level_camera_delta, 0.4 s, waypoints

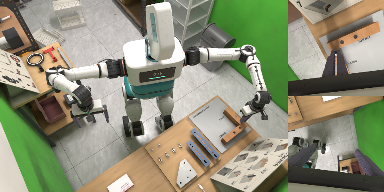R -245 1016 489, 0 100 0, -98 0 -21, 128. L 614 1221 605, -1 100 0, -94 -1 -35, 6. Base. Camera 1312, 1 84 54, 100 -1 0

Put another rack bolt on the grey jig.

R500500500 L505511501500500499494 B500500500
